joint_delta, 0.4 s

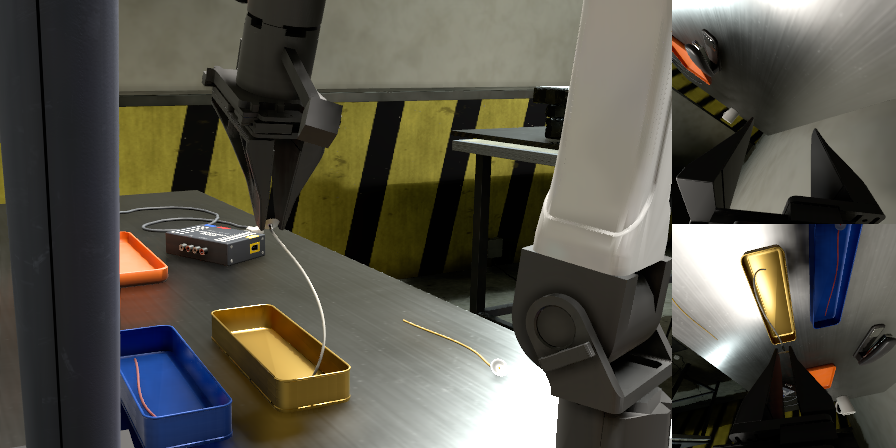R joints 26 -6 109 59 94 22, 312 -171 128, 32 8 -94, -8 100 6, 14. L joints -16 -43 145 33 73 17, 295 303 108, 73 -9 -68, -27 87 -41, 75. Camera -286 11 247, 91 -36 -20, -37 -93 1

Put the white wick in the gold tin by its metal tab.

R479597487415514486499
